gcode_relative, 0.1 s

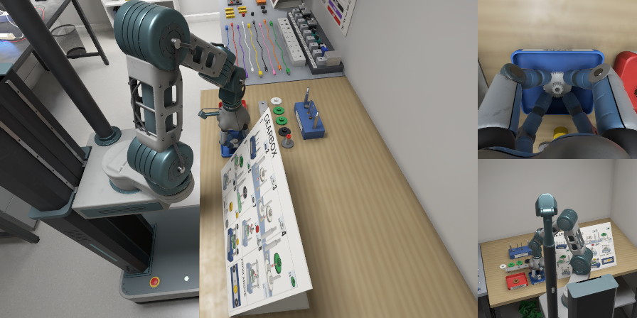R 377 135 874, 0 0 -100, 70 71 0, 32, tips 0 -25 157, 25 0 157, 0 25 158, -25 0 157. Base. Camera 372 -467 1553, 1 61 -80, 99 -9 -5

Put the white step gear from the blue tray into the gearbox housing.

G91 G1 X0.0 Y0.0 Z0.0 A0.0 B0.0 C0.0 S21.3
